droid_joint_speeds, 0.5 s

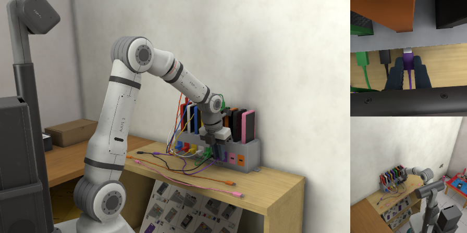R joints -16 15 111 3 38 -7, 561 146 56, 25 10 -96, 36 -93 0, 15. Torso joints 316. Camera -184 -921 532, 45 86 -24, 88 -47 -4

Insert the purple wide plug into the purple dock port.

[-0.01, 0.06, -0.08, -0.01, 0.01, 0.02, 1.00, 0.000]
